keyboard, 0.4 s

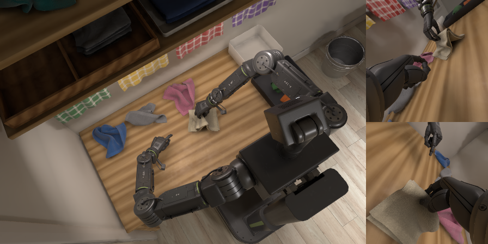R -33 1406 585, 0 100 0, -97 0 -23, 3, tips 18 35 103, 20 51 106, 3 50 105, -10 44 102, -24 45 92. L -226 1405 435, 13 95 29, -39 31 -87, 0, tips 28 -66 79, 24 -92 102, 4 -33 54, -9 -31 49, -19 -31 46. Base. Camera 2288, -9 93 36, 100 10 0

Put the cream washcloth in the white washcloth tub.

R> r1 s1 x3 thumb 0 1 -1 middle 0 -1 0 little 0 -1 0
